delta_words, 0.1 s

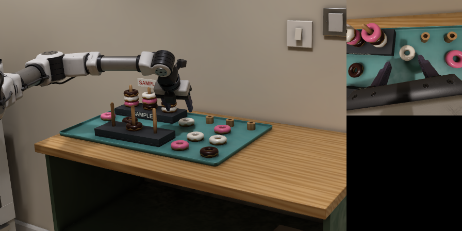R -7 543 1859, 19 80 57, 94 1 -33, 68. Camera 624, -1 29 96, 100 5 0

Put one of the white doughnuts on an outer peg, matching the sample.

R right 14 down 14 away 7 tipaway 2 ccw 3 tipright 1
